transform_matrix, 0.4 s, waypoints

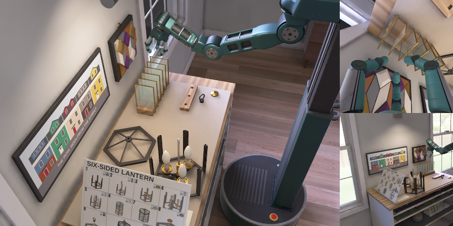R 699 -85 1108, 28 2 -96, -9 100 -1, 41, tips 0 -29 152, 25 14 153, -25 14 152. Base. Camera 174 1265 2116, 23 -66 -71, -95 -30 -3
matrix: -0.956 -0.086 0.280 0.699 -0.086 0.996 0.015 -0.085 -0.280 -0.010 -0.960 1.108; gripper: 0.041; thumb: 0.000 -0.029 0.152; index: 0.025 0.014 0.153; middle: -0.025 0.014 0.152
base: 0.000 0.000 0.000

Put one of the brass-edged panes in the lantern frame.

matrix: -0.939 0.009 0.343 0.706 0.009 1.000 -0.002 -0.140 -0.343 0.001 -0.939 1.071; middle: -0.025 0.015 0.153
